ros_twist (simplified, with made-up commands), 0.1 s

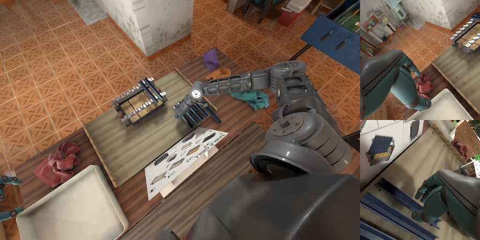R 407 -322 896, 12 -14 -98, 21 97 -11, 27, tips 15 25 125, 24 67 125, 6 68 126, -10 40 66. L 501 286 1255, 0 0 -100, -93 37 0, 40, tips 15 -9 124, 15 -84 125, 7 -43 74, -10 -40 66. Base. Head -50 68. Camera 197 -44 1659, 24 -29 -93, -77 -64 0

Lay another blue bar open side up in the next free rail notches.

right_twist: {linear: {x: -0.002, y: 0.001, z: -0.056}, angular: {x: 0.00, y: 0.00, z: 0.00}}
right_gripper: {position: 0.028}
right_thumb: {thumb_x: 0.000, thumb_y: 0.000, thumb_z: 0.000}
right_index: {index_x: 0.000, index_y: 0.000, index_z: 0.000}
right_middle: {middle_x: 0.000, middle_y: 0.000, middle_z: 0.000}
right_ring: {ring_x: 0.000, ring_y: 0.000, ring_z: 0.000}
left_twist: {linear: {x: 0.000, y: 0.000, z: 0.000}, angular: {x: 0.00, y: 0.00, z: 0.00}}
left_gripper: {position: 0.040}
left_thumb: {thumb_x: 0.000, thumb_y: 0.000, thumb_z: 0.000}
left_index: {index_x: 0.000, index_y: 0.000, index_z: 0.000}
left_middle: {middle_x: 0.000, middle_y: 0.000, middle_z: 0.000}
left_ring: {ring_x: 0.000, ring_y: 0.000, ring_z: 0.000}
cmd_vel: {linear: {x: 0.000, y: 0.000}, angular: {z: 0.00}}
head: {pan: 0.00, tilt: 0.00}
